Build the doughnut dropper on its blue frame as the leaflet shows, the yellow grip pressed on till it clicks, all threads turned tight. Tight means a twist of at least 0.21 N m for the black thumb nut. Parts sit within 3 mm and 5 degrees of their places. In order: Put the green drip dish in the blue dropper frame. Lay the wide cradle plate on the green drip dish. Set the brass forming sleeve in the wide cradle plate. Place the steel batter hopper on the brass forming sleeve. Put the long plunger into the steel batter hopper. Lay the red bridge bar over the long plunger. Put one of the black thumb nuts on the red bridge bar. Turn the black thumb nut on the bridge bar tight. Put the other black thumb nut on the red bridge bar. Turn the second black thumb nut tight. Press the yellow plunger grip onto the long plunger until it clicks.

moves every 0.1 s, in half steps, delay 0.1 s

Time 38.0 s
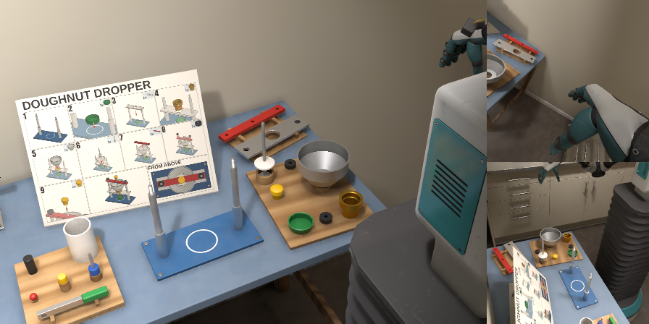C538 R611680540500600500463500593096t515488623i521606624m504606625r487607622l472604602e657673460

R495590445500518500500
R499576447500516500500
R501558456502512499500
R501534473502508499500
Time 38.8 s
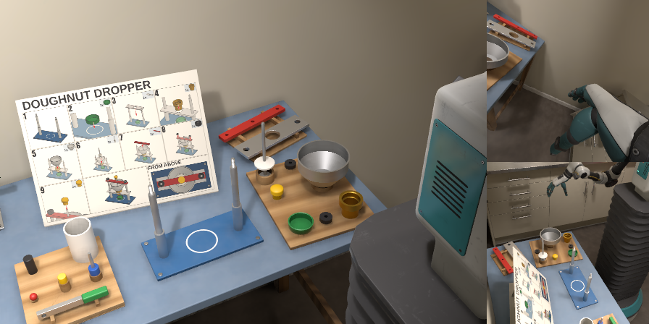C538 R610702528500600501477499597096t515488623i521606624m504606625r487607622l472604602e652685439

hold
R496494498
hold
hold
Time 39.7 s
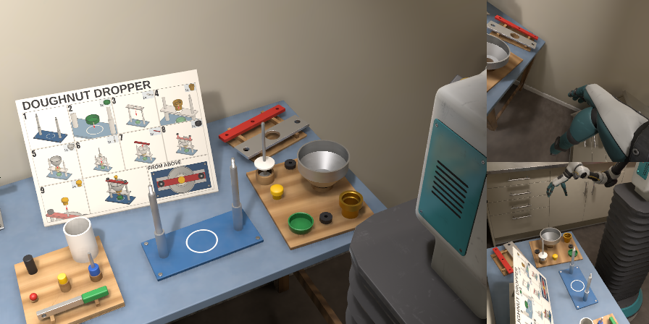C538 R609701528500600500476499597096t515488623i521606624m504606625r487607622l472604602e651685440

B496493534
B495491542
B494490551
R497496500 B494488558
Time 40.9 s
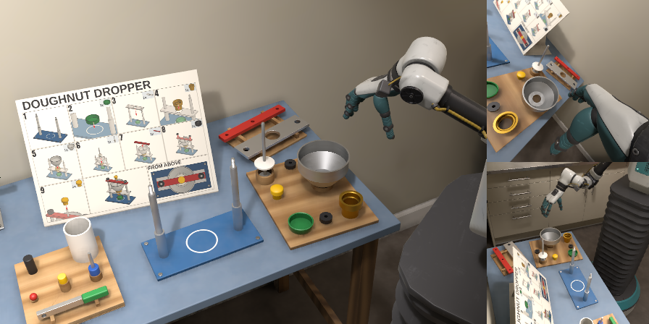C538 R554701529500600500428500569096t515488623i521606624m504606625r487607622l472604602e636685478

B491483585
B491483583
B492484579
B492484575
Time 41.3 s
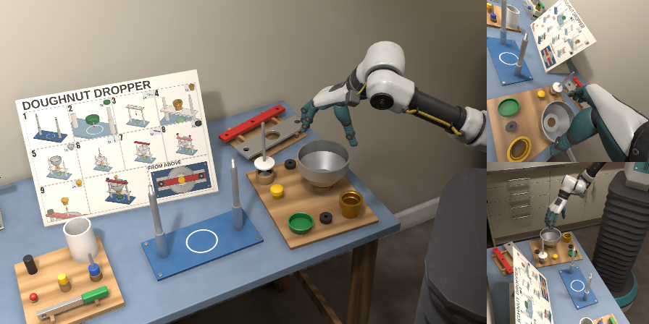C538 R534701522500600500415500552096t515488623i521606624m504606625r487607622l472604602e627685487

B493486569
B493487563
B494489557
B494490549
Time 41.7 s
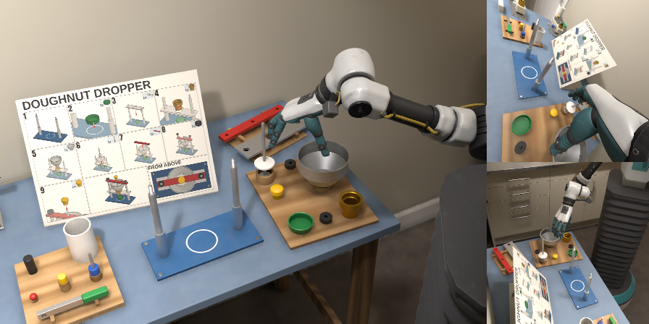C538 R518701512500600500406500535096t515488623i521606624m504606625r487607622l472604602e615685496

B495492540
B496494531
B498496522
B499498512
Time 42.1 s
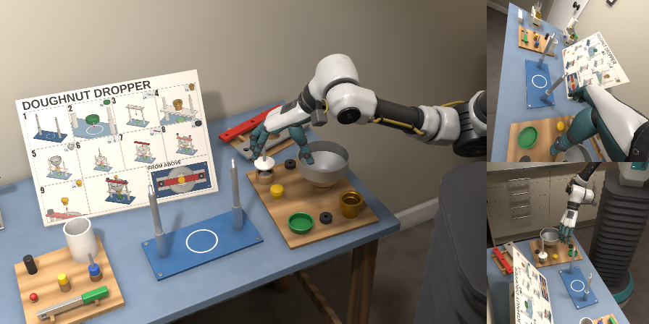C538 R510701504499600500403499524096t515488623i521606624m504606625r487607622l472604602e607685500

hold
hold
hold
hold
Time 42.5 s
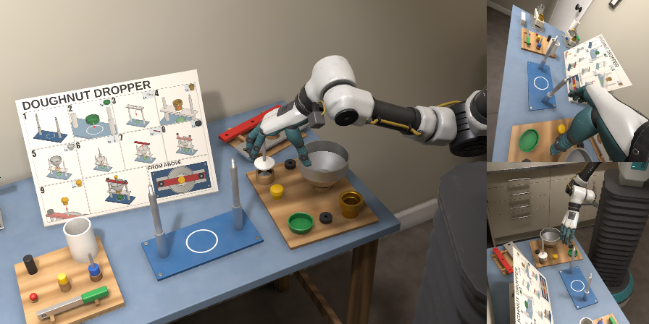C538 R509701503499600500403499523096t515488623i521606624m504606625r487607622l472604602e606685500

hold
hold
hold
hold
R501502494t500511501i500489501m500488500r500488500l500491504
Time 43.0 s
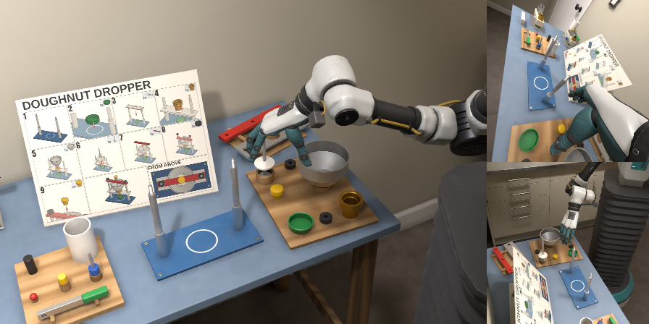C538 R509701503500600500403500523096t515488623i521606624m504606625r487607622l472604602e606685500

R504510492
R512530489500502500500t500514501i500487500m500488500r500489500l500493503
R520552486t500507501i500498500m500499500r500495500l500496502
R528576481500504500500t501527500i500487501m500493500r500495500l501496502
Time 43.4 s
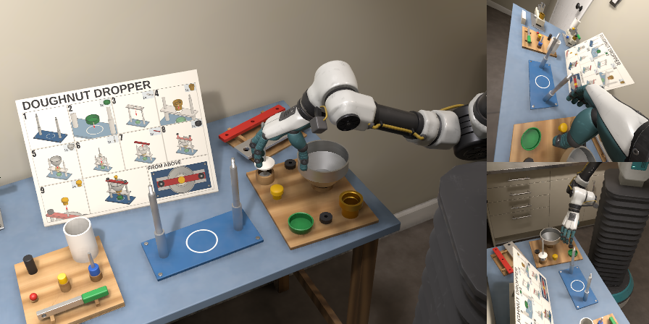C538 R511706502500600500403500524075t515502625i521592625m504593625r488593622l472595607e609687497

R533590477t500508500i500495500m500497500
R535594473500504500500t501526496i500484499m500491499
R533590477502504499500t499488499i500504499m500499500
R525574480
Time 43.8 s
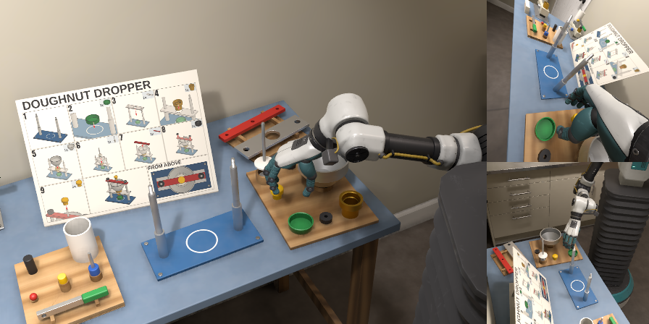C538 R516722498500600500403500526046t516523624i521580625m504587625r488590622l473592608e617690488

R520558486500502500500i500509500
R510538490
R504522495
R499510498
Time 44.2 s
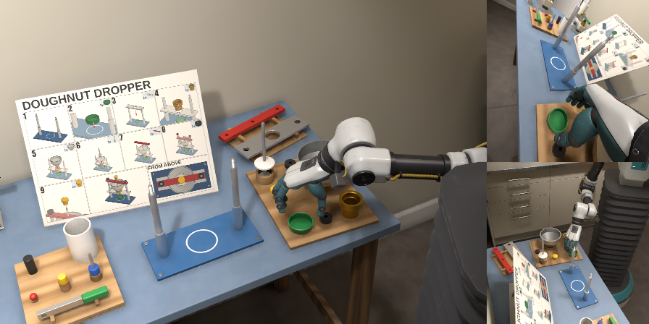C538 R520732496500600500404500527068t514505624i521589625m504589625r488590622l473592608e622692480

R499504498
hold
hold
hold
R499508498
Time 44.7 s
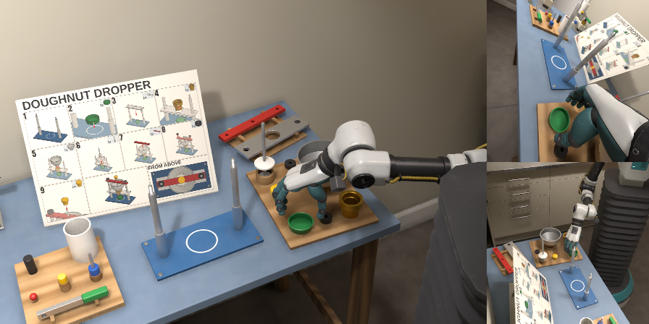C538 R520733496500600500404500527069t514505624i521589625m504589625r488590622l473592608e622692479

R500520497
R500534497
R500540497
R499534498
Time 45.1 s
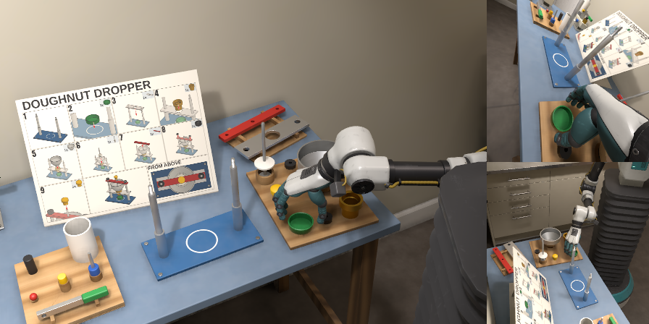C538 R520738496500600500404500527069t514505624i521589625m504589625r488590622l473592608e622692478

R497524500
hold
hold
hold
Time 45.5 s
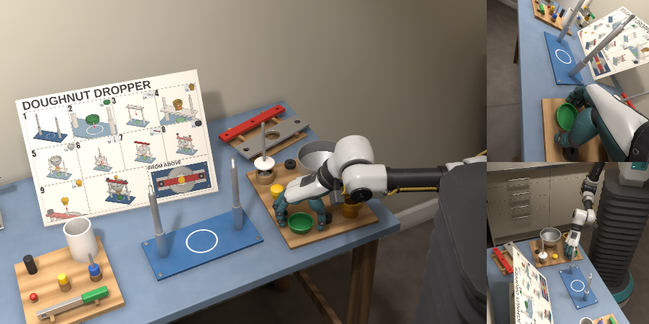C538 R520743496500600500404500527069t514505624i521589625m504589625r488590622l473592608e622693477

Rt501506500i500495500m500495500r500495500l500493501
Rl500492501
Ri500495500m500495500r500495500l500493501
Rt500505500i500495500m500495500r500495500l500495500
Rt500504500i500495500m500495500r500495500l500495500
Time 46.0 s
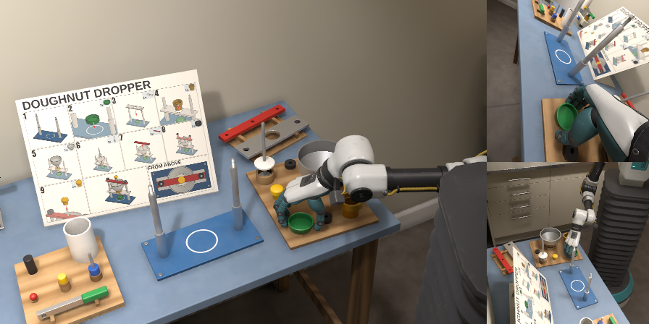C538 R520743496500600500404500527058t515511624i521584625m504584625r488585622l473583609e622693476

Rt500504500i500495500m500495500r500495500
Rt500499500i500495500m500499500r500495500l500496500
Ri500495500r500495500l500495500
Rt500503500i500499500m500499500r500495500l500498500
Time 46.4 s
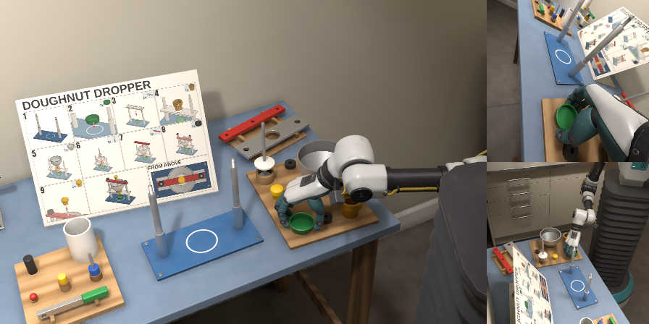C538 R520743496500600500404500527053t515511624i521578625m504580626r488578622l473578609e622693476

Rt500511499i500498499m500497499
Rt501517498i500496499m500496499
Ri500493499
Rt501515498i500491499m500493499r500498500l500498500
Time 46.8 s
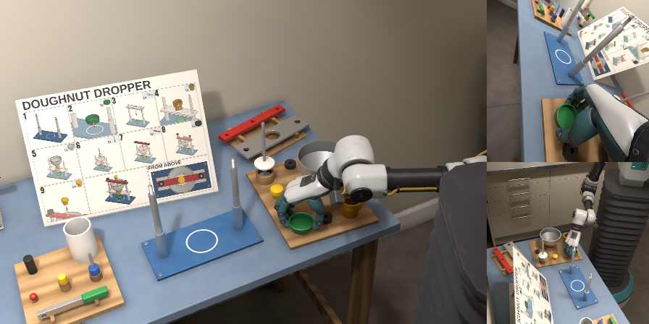C538 R520743496500600500404500527050t515515624i521579625m504580625r488574622l473576609e622693476

R500490497
R500480497
R499468498r500498499
R499462498
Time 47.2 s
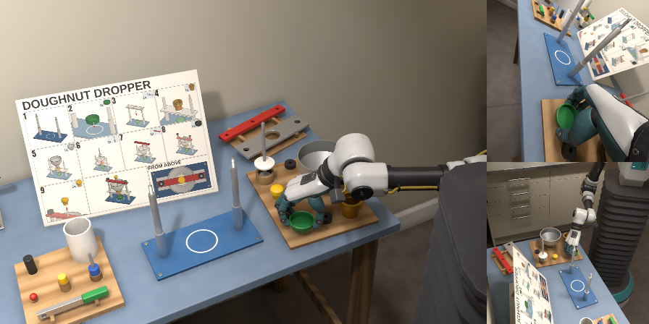C538 R520740496500600500404500527049t516514624i521578625m504580625r488573622l473575609e622693477

R499466498
R499476498
R499488498
hold
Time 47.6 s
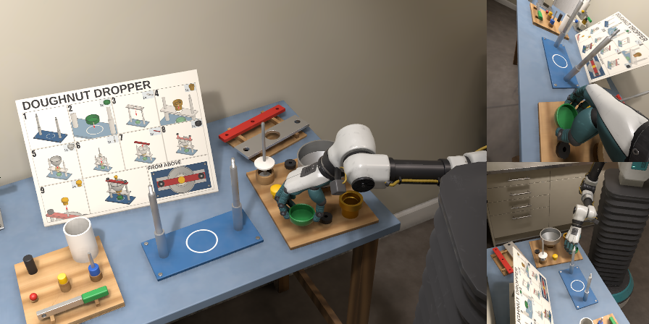C538 R520735496500600500404500527049t516514624i521578625m504580625r487573621l473574609e622692478

hold
R499490498
R494482499t499515498
R481474508
R462472519500502500500
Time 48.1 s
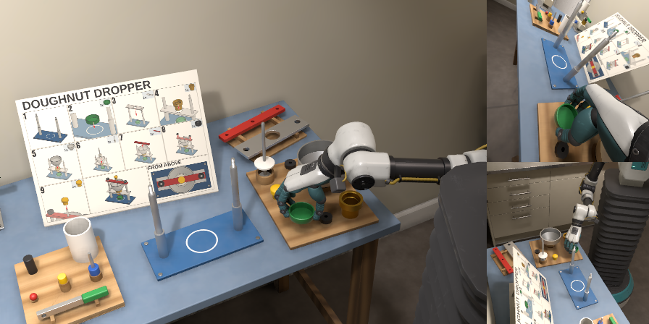C538 R519733496500600500404500527049t516514624i521578625m504580625r487573621l473574609e621692480

R438468534
R416466544502504499500
R402464549502506499500
R394464547500508500500
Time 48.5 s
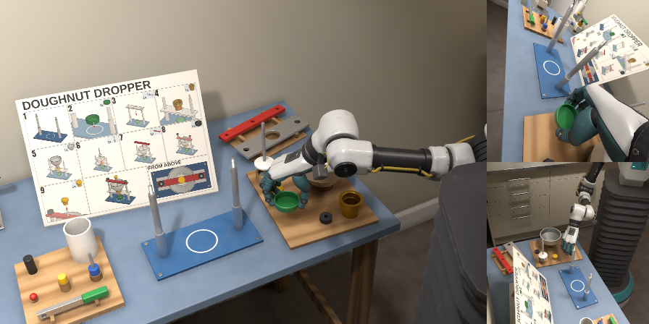C538 R510729502500600500404500528049t515514624i521578625m504580625r487573621l473574609e611692484

R392464541500512500500
R390464535500514500500
R389464526501518502500
R390468513501518502500
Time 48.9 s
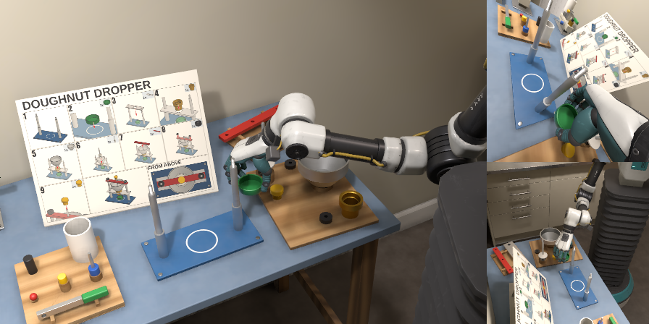C538 R487722511501600499407501536049t515514624i521578625m504580625r487573621l473574609e583689484

R400474489503518500500
R412480461503514500500
R438492426501506502500
R460504404501500502500
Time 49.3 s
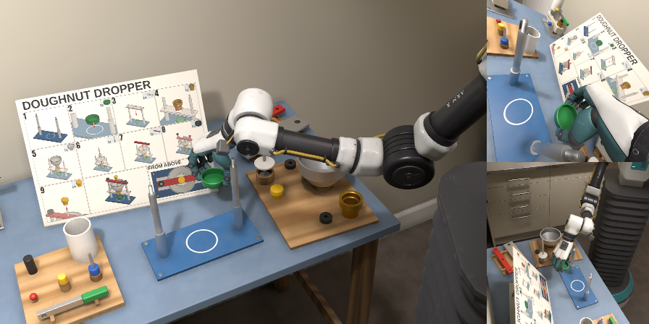C538 R470718510501600500411501545049t515514624i521578625m504580625r487573621l473574609e567684477

R478522398500496500500
R486538417
R494562446500496500500
R499576474
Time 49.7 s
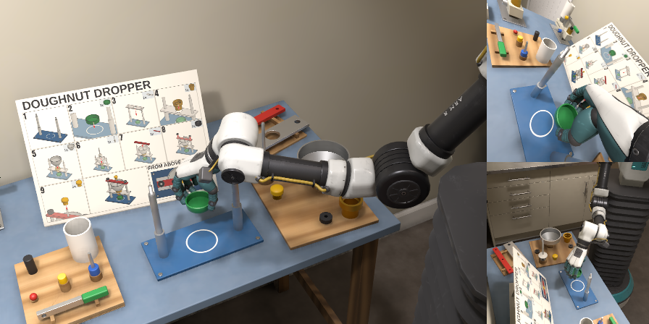C538 R463722492500600500410500544049t515514624i521578625m504580625r487573621l473574609e562684464

R501576492
R500564497
R500540497
R502524496
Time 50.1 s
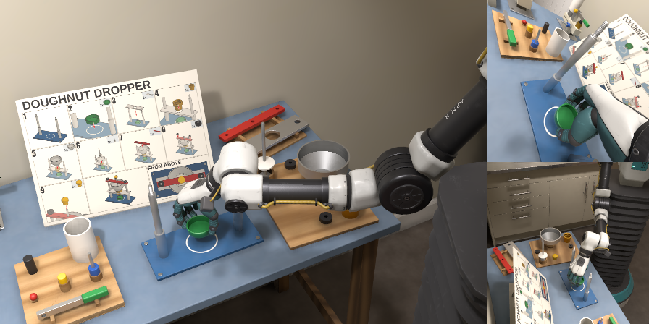C538 R463736489501600500410501544049t515514624i521578625m504580625r487573621l473574609e563684462

R502508499
R502504499
hold
Rt499515498i499492499r501500500
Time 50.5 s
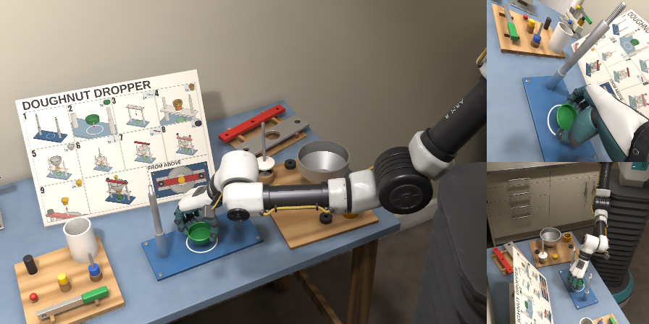C538 R463740489500600500410500543049t515514624i521578625m504580625r487573621l473574609e563684462

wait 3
R503496498
hold
R505496497
R503496498
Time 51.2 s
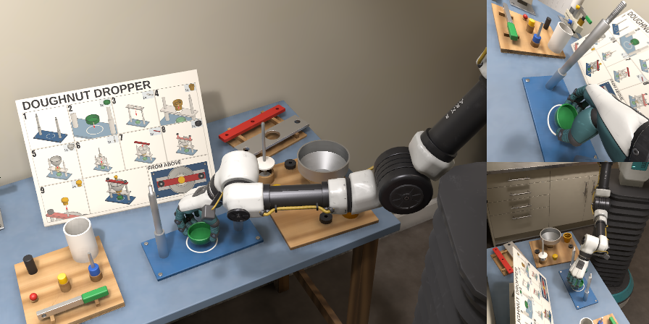C538 R463740489500600500410500544049t515514624i521578625m504580625r488574621l473574609e563684462

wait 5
R502500499501500502500
R500506497
R500510497t501515498r499499500
R500508497
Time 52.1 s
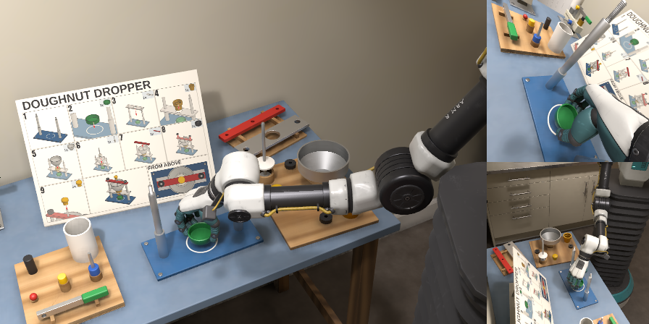C538 R463741489500600500410500544049t515514624i521578625m504580625r488574621l473574609e563684462

R500506497
R502506499
hold
hold
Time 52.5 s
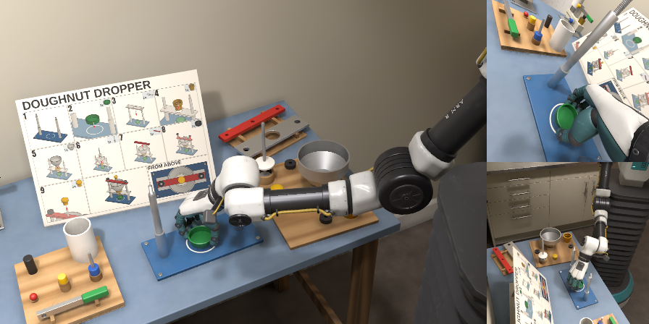C538 R463743489500600500410500544049t515514624i521578625m504580625r487573621l473574609e563684462

hold
Rt500511499i500494500m501495499
Rt500504500i500498500m500498500
Rt500499500i500501500m500501500r500501500l500501500
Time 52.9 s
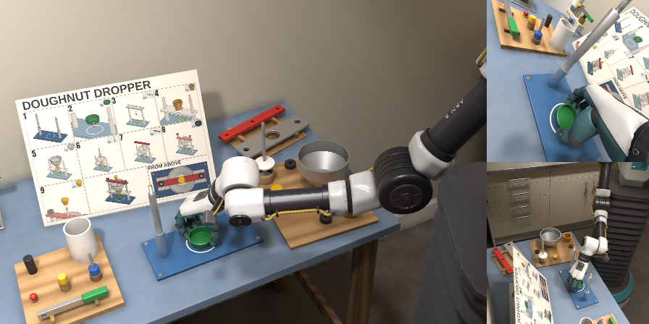C538 R463743489500600500410500544049t515514624i521578625m504580625r487573621l473574609e563684462

Rt500497500i500503500m500503500r500504500l500504500
Rt500495500i500505500m500505500r500506500l500506500
Rt500490500i500510500m500510500r500515500l500516499
Rt500493500i500508500m500507500
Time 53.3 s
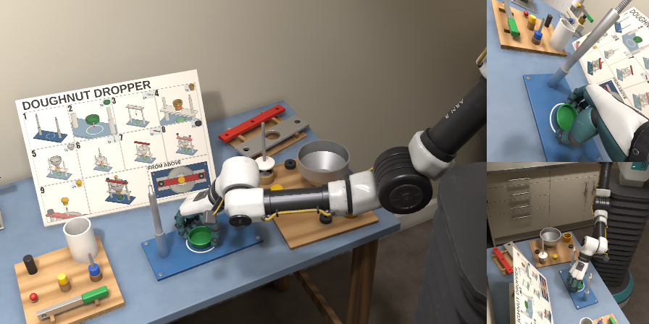C538 R463743489500600500410500544056t515511624i521581625m504583626r487577621l473578609e563684462

hold
hold
hold
hold
R503486498
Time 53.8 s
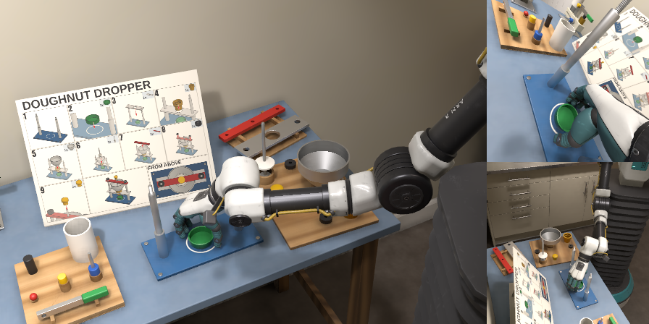C538 R463743489500600500410500544070t515504624i521589625m504590626r487589621l472592608e563684462

R503470498i500501500m500501500r500501500l500501500
R500446497
R501428502500502500500
R503412515500510500500
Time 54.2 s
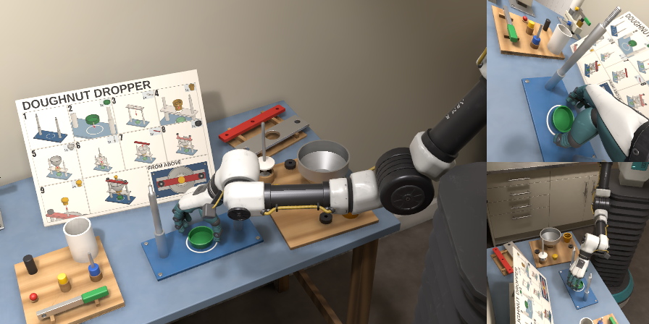C538 R463737489500600500410500544071t515504624i521590625m504590626r487590621l473592608e563684462

R507406534500522500500
R508406553500532500500
R513412567500536500500
R519420579500532500500
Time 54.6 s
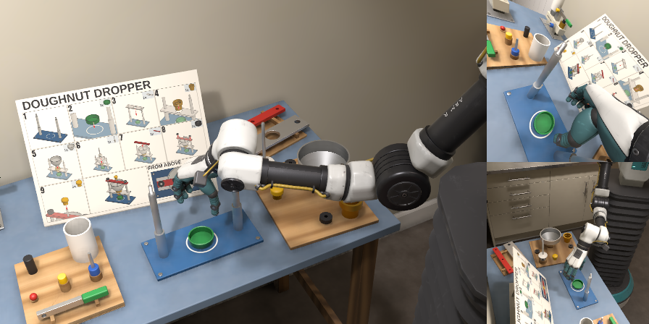C538 R464720496499600500417499556071t515504624i521590625m504590626r487590621l473591608e562683464

R527428588500526500500
R534436598500516500500
R542444602
R548454603502500499500
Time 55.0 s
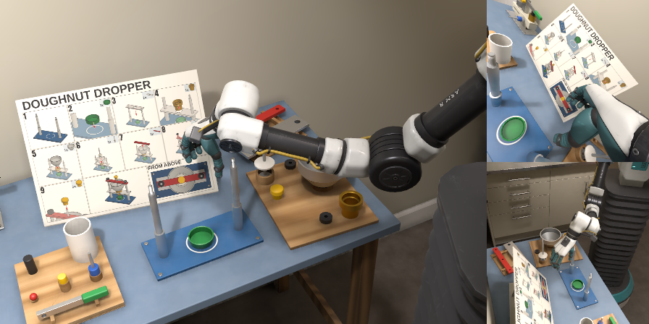C538 R469708514499600500427500568071t515504624i521590625m504590626r487590621l473591608e561681474

R550460604502496499500
R553468604500494500500
R556478605500494500500
R560492604
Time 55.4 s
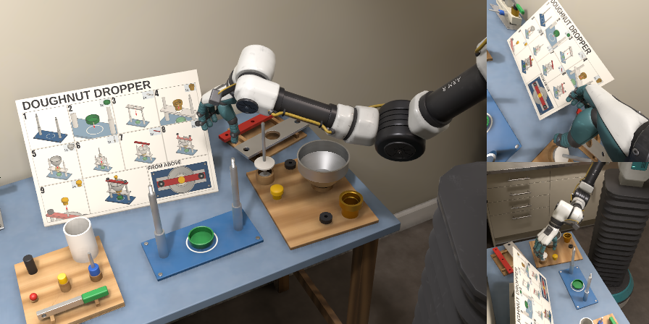C538 R478701534499600500425500567071t515504624i521590625m504590626r487590621l473591608e568679493

R563504600500502500500
R566518598500506500500
R567528592500510500500
R567542590500512500500
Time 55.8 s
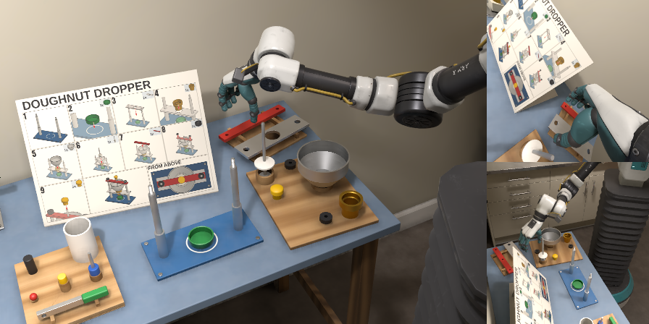C538 R491704556500600500427500568071t515504624i521590625m504590626r487590621l473591608e584672513

R567550585500516500500
R566560581500518500500
R562566574500516500500
R552572561502514499500
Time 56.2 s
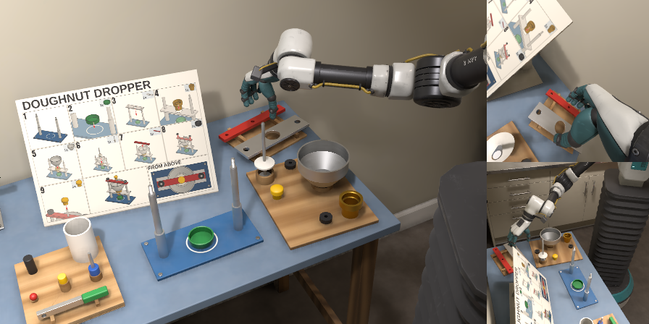C538 R502714570500600499433500575071t515504624i521590625m504590626r487590621l473591608e592669519

R539572546502510499500
R520568522
R507558507
R500542497
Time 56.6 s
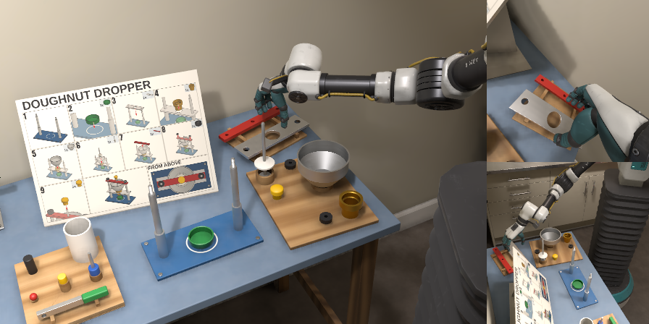C538 R508728579500600499438501578071t515504624i521590625m504590626r487590621l473591608e593670518

R500526497
R500510497
hold
hold
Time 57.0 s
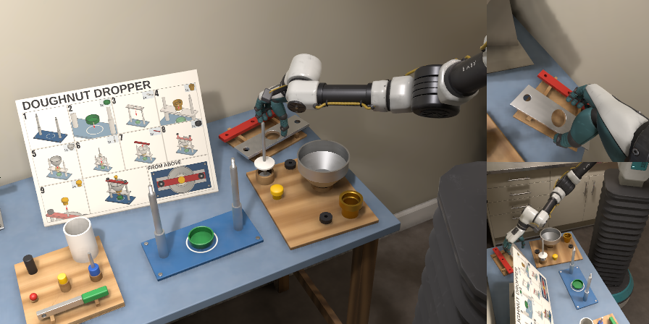C538 R508733579500600500438500578071t515504624i521590625m504590626r487590621l473591608e590672515

hold
R500498497
hold
hold
R500504497
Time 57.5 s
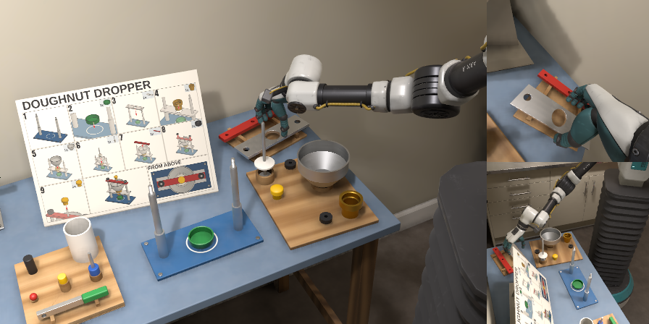C538 R508734579500600500438500578071t515504624i521590625m504590626r487590621l473591608e590672515

R500514497
R499528496
R500534497
R499528498
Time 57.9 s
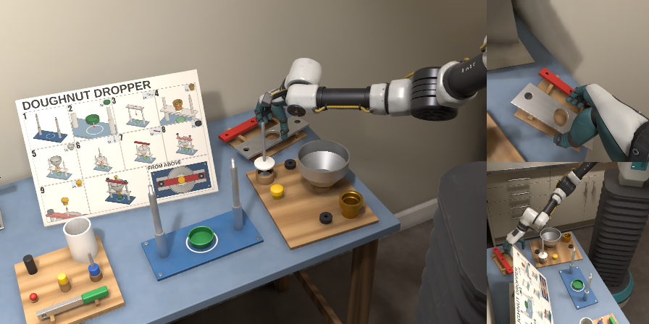C538 R508737578500600500438501578071t515504624i521590625m504590626r487590621l473591608e589673514

R500520497
R500506497501502502500
hold
hold
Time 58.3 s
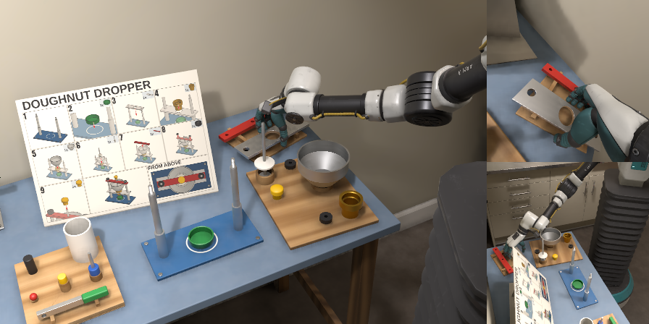C538 R507741578500600500438500578071t515504624i521590625m504590626r487590621l473591608e586674512

Rt500505500i500495500m500495500r500495500l500495501
Rl500495501
Rt500505500i500495500m500495500r500495500l500496500
Rt500505500i500495500m500495500r500495500l499501499
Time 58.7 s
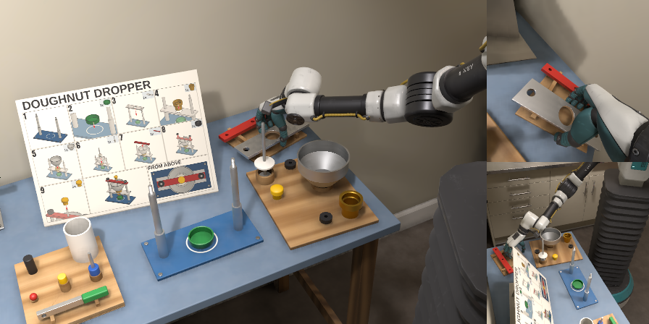C538 R508741578500600500438500579064t515507624i521586625m504587626r487587621l473585610e586674512

Ri500495500m500495500r500495500l499503498
Rt500504500i500495500m500495500r500495500l499503498
Rt500499500i500499500m500494500r500495500l499508498
Rt500504500i500498500m500499500r501500500
